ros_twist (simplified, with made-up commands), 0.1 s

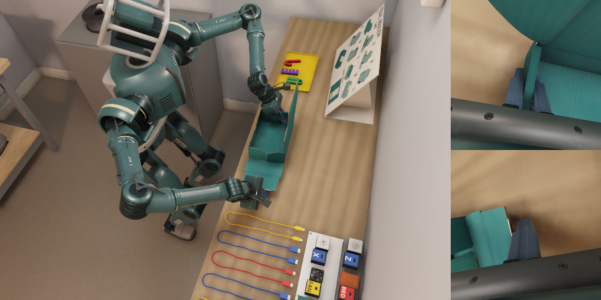R 529 -206 25, 36 49 -80, 5 -86 -51, 0. L 514 144 27, 56 -7 -83, 6 -99 12, 9. Base. Camera 703 -815 1198, -26 52 -81, 94 33 -9

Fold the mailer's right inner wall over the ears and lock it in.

right_twist: {linear: {x: 0.000, y: 0.000, z: 0.000}, angular: {x: 0.00, y: 0.00, z: 0.00}}
right_gripper: {position: 0.000}
left_twist: {linear: {x: 0.000, y: 0.000, z: 0.000}, angular: {x: 0.00, y: 0.00, z: 0.00}}
left_gripper: {position: 0.000}
cmd_vel: {linear: {x: 0.000, y: 0.000}, angular: {z: 0.00}}
